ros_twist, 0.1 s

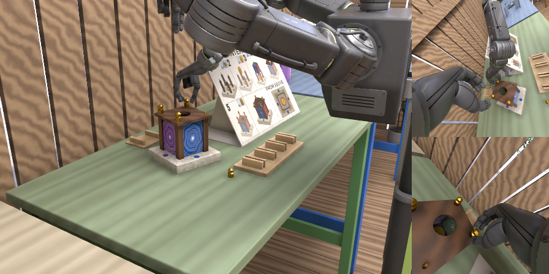R 523 54 163, 8 0 -100, 99 8 8, 20, tips 12 23 104, 21 55 105, 6 56 106, -8 36 48, -18 35 44. L 461 198 383, 0 0 -100, -45 89 0, 27, tips 12 -20 105, 20 -59 106, 5 -59 105, -8 -33 55, -18 -33 50. Base. Camera -65 1072 502, 43 -83 -36, -89 -46 -1

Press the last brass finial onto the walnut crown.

right_twist: {linear: {x: -0.110, y: 0.065, z: 0.066}, angular: {x: -0.01, y: 0.04, z: 0.23}}
right_gripper: {position: 0.027}
right_thumb: {thumb_x: -0.009, thumb_y: 0.013, thumb_z: 0.000}
right_index: {index_x: -0.001, index_y: -0.014, index_z: 0.001}
right_middle: {middle_x: 0.000, middle_y: 0.000, middle_z: 0.000}
right_ring: {ring_x: 0.000, ring_y: 0.000, ring_z: 0.000}
right_little: {little_x: 0.000, little_y: 0.000, little_z: 0.000}
left_twist: {linear: {x: 0.000, y: 0.000, z: 0.000}, angular: {x: 0.00, y: 0.00, z: 0.00}}
left_gripper: {position: 0.027}
left_thumb: {thumb_x: 0.000, thumb_y: 0.000, thumb_z: 0.000}
left_index: {index_x: 0.000, index_y: 0.000, index_z: 0.000}
left_middle: {middle_x: 0.000, middle_y: 0.000, middle_z: 0.000}
left_ring: {ring_x: 0.000, ring_y: 0.000, ring_z: 0.000}
left_little: {little_x: 0.000, little_y: 0.000, little_z: 0.000}
cmd_vel: {linear: {x: 0.000, y: 0.000}, angular: {z: 0.00}}
